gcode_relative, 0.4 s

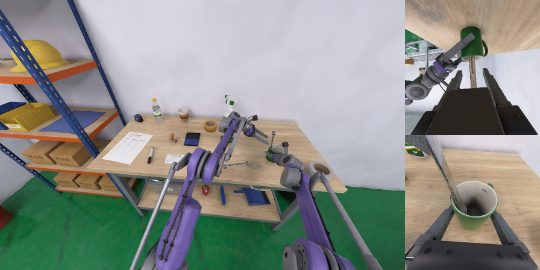R 739 233 44, 63 52 -57, 64 -77 0, 78. L 692 292 151, 52 -72 -46, 81 59 -1, 50. Camera 13 66 682, 49 60 -63, 77 -64 0

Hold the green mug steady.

T1 G91 G1 X0.0 Y0.0 Z0.0 A0.0 B0.0 C0.0 S80.0
T2 G91 G1 X-35.5 Y49.3 Z45.9
